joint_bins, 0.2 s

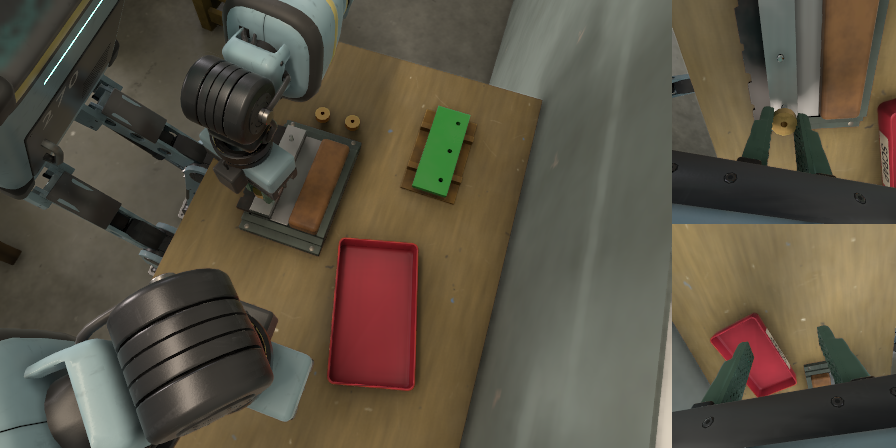R joints 150 51 -101 98 -72 98 -43, 518 -287 200, 0 0 -100, -100 0 0, 66. L joints 118 4 -80 101 87 -100 170, 406 -61 75, 0 0 -100, 96 -30 0, 22. Torso joints 311. Base. Camera 597 -279 663, -12 32 -94, 94 33 0

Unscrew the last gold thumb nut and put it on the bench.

128 128 128 128 128 128 128 154 137 128 127 127 137 130 128 0 129 128 128 128
